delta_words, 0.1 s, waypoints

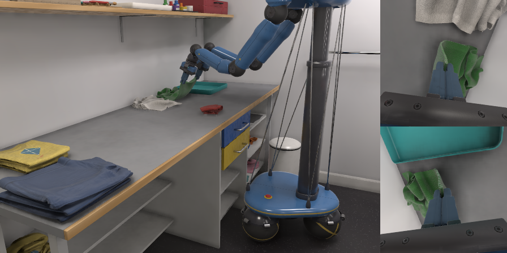R 42 341 2312, -38 90 20, 80 43 -42, 4. L -52 340 2130, -38 90 20, -80 -43 42, 4. Base. Camera 1273, -1 29 96, 100 2 0

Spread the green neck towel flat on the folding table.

R right 7 up 73 near 3 tipaway 5 tipleft 9 close 1 L right 6 up 72 near 3 tipaway 5 tipleft 9 close 1 B500501500
